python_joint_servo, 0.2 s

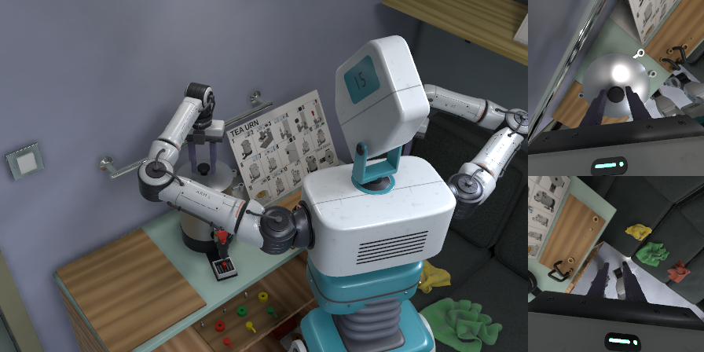R joints 103 58 -82 120 -74 103 -78, 370 -241 288, 0 0 -100, -61 -79 0, 32. L joints 108 56 -94 91 -80 101 -166, 483 338 287, 0 0 -100, -35 -94 0, 46. Torso joints 365. Base. Camera -824 520 1384, 73 -21 -65, -26 -97 1
right.servo_j([1.801, 1.016, -1.427, 2.091, -1.291, 1.799, -1.370])
right.gripper.move(0.032)
left.servo_j([1.883, 0.985, -1.640, 1.580, -1.399, 1.760, -2.892])
left.gripper.move(0.046)
torso.move(0.365)
base.move(0.000, 0.000, 0.000)

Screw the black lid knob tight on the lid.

left.servo_j([1.882, 0.985, -1.640, 1.580, -1.399, 1.759, -2.888])
